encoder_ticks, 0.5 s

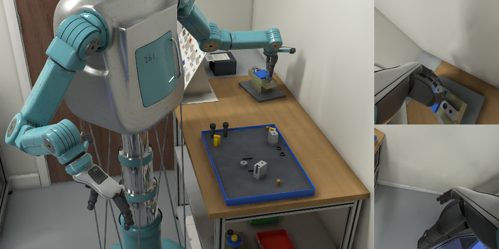R joints -22 29 46 124 53 -83 -15, 287 -482 1093, 0 0 -100, 100 0 0, 96, tips 15 -12 123, 21 106 124, 4 106 125. L joints 3 39 34 61 -6 -79 79, 214 740 958, 0 -1 -100, 47 -88 0, 18, tips 16 -32 124, 23 -64 125, 6 -64 125. Torso joints 514. Base. Camera 910 -1150 1888, -44 73 -52, 86 51 -1
1794,2376,2570,3453,2649,1106,1877,96,15,-12,123,21,106,124,4,106,125,2078,2491,2433,2746,1984,1147,2952,18,16,-32,124,23,-64,125,6,-64,125,514,0,0,2048

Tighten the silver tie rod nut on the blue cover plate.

1795,2377,2569,3453,2648,1105,1878,96,15,-12,123,21,106,124,4,106,125,1751,2563,2471,2840,2501,1555,2298,0,18,-60,112,22,-50,120,5,-49,119,514,0,0,2048
